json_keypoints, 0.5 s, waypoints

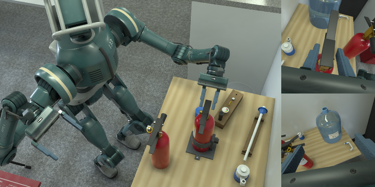R 335 -381 487, 89 10 -44, 10 -99 -2, 110. L 582 92 333, 25 -78 -58, -95 -31 0, 36. Base. Camera 860 -541 1321, -43 43 -80, 78 62 -9
{"right": {"points": [228.4, -393.5, 539.7, 328.5, -316.5, 488.1, 342.1, -445.8, 485.3]}, "left": {"points": [552.0, 185.4, 402.5, 555.7, 83.7, 333.1, 609.0, 101.0, 333.2]}, "base": [0.0, 0.0, 0.000]}

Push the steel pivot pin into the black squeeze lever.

{"right": {"points": [228.0, -393.1, 540.0, 328.2, -316.2, 488.4, 341.8, -445.4, 485.7]}, "left": {"points": [525.8, 279.0, 402.9, 542.5, 179.9, 332.5, 589.0, 201.0, 332.4]}, "base": [-0.1, 0.2, 0.000]}
